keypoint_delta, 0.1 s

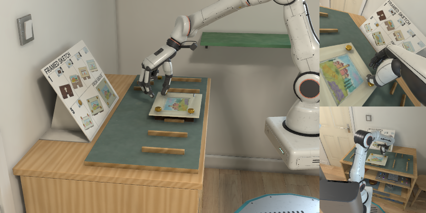R -14 589 1532, 0 100 0, -94 0 -34, 31, tips 22 41 177, 33 93 178, 9 93 178, -14 58 93, -30 55 85. Base. Camera 664, 0 39 92, 100 1 0

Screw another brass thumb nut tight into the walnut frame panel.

R493500508504499501496499498t499499500i500500500m500499500r500500500l500500500
